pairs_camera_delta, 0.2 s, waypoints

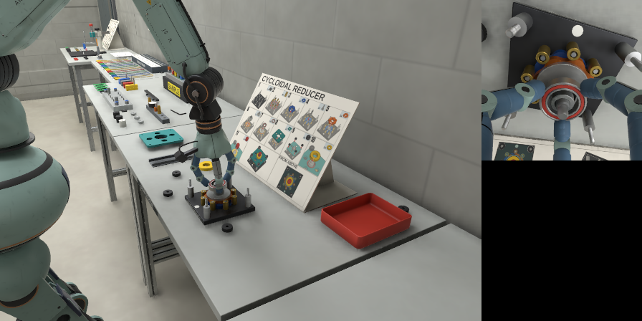R -60 56 918, 9 87 49, -22 -47 86, 41, tips 0 -27 146, 25 14 146, -25 15 146. Base. Camera 1305, 0 -91 -42

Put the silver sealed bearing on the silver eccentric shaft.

position x=+2 y=+0 z=+2 rotation rx=-0.8 ry=-0.4 rz=+0.9 grip=-15 thumb thumb_x=+0 thumb_y=+10 thumb_z=-4 index index_x=-19 index_y=-8 index_z=-8 middle middle_x=+19 middle_y=-7 middle_z=-8 | base forward=+0 left=+0 turn_left=+0.0
